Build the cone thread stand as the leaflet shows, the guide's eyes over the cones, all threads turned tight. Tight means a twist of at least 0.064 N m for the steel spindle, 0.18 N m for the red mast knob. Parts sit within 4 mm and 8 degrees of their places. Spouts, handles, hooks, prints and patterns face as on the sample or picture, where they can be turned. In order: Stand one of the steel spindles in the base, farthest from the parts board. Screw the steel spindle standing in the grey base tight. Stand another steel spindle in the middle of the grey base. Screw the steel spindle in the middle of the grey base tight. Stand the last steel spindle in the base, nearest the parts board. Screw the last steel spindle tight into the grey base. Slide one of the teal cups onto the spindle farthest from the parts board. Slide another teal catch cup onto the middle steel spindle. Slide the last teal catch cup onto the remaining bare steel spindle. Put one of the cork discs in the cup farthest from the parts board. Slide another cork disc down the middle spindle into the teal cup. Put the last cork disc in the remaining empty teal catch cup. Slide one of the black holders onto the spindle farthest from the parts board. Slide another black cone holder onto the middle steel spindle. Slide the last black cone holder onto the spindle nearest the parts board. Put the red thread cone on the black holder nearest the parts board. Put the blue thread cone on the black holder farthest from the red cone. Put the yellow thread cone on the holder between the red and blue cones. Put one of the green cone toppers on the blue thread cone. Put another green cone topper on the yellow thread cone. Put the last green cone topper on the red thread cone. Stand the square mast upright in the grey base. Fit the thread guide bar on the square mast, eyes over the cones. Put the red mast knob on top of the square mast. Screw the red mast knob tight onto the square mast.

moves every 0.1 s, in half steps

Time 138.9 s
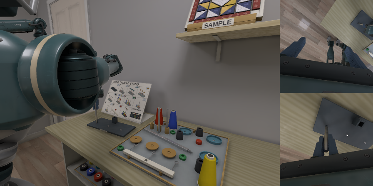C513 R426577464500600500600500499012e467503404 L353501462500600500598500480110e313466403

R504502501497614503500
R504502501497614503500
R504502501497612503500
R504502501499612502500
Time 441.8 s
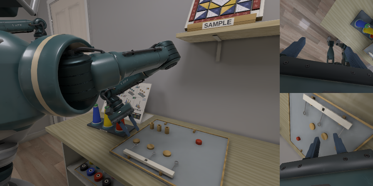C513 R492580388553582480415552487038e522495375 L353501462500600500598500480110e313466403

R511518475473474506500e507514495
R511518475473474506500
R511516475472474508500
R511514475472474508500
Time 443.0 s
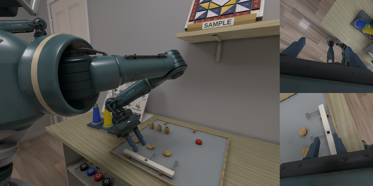C513 R500588372554575462436507423038e527503370 L353501462500600500598500480110e313466403

R506502487485486505500
R504500490489490504500
hold
R501500498499498502500
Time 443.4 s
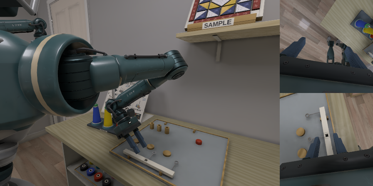C513 R500588370555574460441500419038e527503370 L353501462500600500598500480110e313466403

hold
hold
R502512501
R502526501
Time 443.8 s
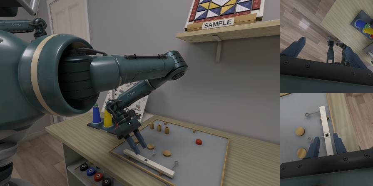C513 R501590370554574460441500419038e527504369 L353501462500600500598500480110e313466403

R502540501499500502500
R502546501
R500540500e497534503
R499530502e500536497
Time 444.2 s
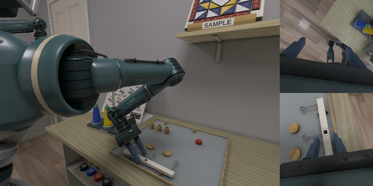C513 R501599370554574460441499419038e526510372 L353501462500600500598500480110e313466403

R500518500
R500510500
R500506500
hold
hold
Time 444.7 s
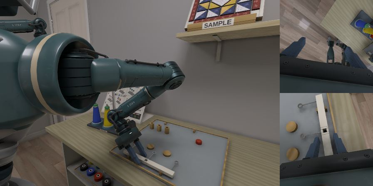C513 R501601370554574460441499419038e526513371 L353501462500600500598500480110e313466403

R500500500500502500462
hold
hold
hold
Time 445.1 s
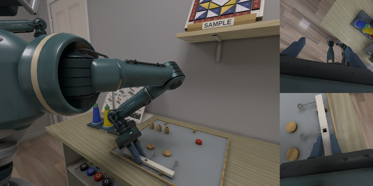C513 R501601370554574460441499420020e526513371 L353501462500600500598500480110e313466403

hold
hold
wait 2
R500488500
R500476500
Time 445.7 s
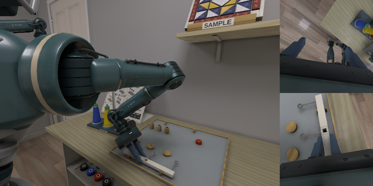C513 R501600370554574460441499420020e526512371 L353501462500600500598500480110e313466403

R496460507500508500500
R494450516500516500500
R492446522500524500500
R489446528500532500500
